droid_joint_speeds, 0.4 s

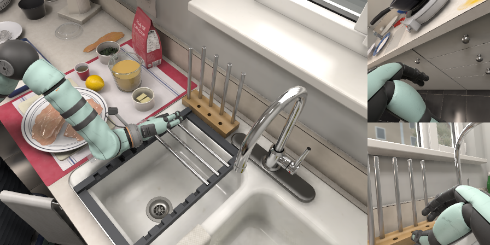R joints 11 137 -106 101 -19 -79 -69, 156 -812 99, 80 -44 -41, -24 -85 46, 26, tips 13 20 104, 18 59 106, 4 59 105. L joints -11 86 51 137 111 -97 72, 397 360 41, 0 0 -100, -100 0 0, 81, tips 13 10 103, 18 -89 104, 3 -89 105. Torso joints 139. Base. Camera -392 -875 775, 61 3 -79, 6 -100 1

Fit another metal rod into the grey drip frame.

[0.23, 0.21, 0.54, 0.37, 0.92, 0.35, -0.24, 0.67, 0.000, 0.000, 0.000, 0.000, 0.000, 0.000, 0.000, 0.000, 0.000, 0.00, 0.00, 0.00, 0.00, 0.00, 0.00, 0.00, 0.00, 0.000, 0.000, 0.000, 0.000, 0.000, 0.000, 0.000, 0.000, 0.000, 0.000, 0.000, 0.000, 0.000]
